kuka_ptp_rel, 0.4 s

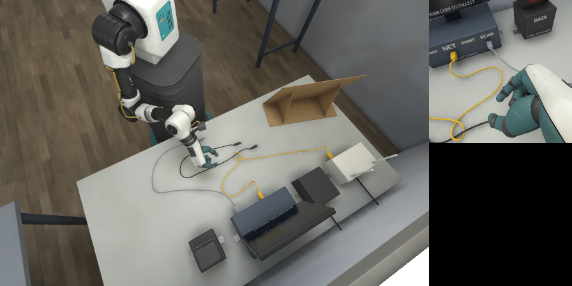R joints -5 14 128 -3 -76 89, 447 -292 896, 54 42 -73, 43 -88 -19, 10, tips 15 29 125, 15 65 125, 6 43 74, -10 40 66, -22 39 60. Torso joints 342. Base. Camera 560 -522 1682, -18 34 -92, 88 48 1

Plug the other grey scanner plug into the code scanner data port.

PTP_REL {A1 -13.42, A2 -1.22, A3 6.70, A4 0.85, A5 12.32, A6 -14.71}
GRIP(10.6)
